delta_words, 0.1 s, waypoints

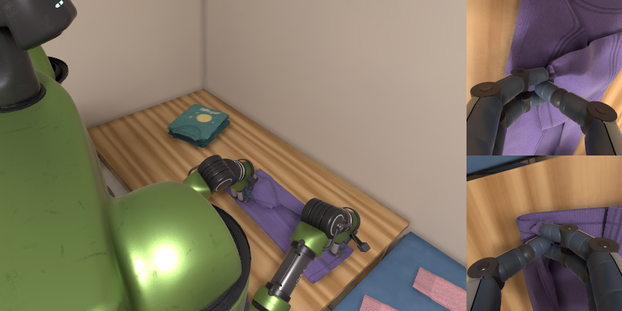R 332 791 602, 22 96 15, -80 27 -54, 0, tips 0 -3 140, 12 5 144, -12 5 143. L 83 784 789, 25 93 29, 61 -38 69, 0, tips 0 -1 139, 12 -5 144, -12 -1 143. Base. Camera 819, 3 63 78, 100 -5 0

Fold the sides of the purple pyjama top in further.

R left 1 near 1t500519488i500484491m500482491 L right 0 cw 1t500483489i500520489m500516491 B500500500
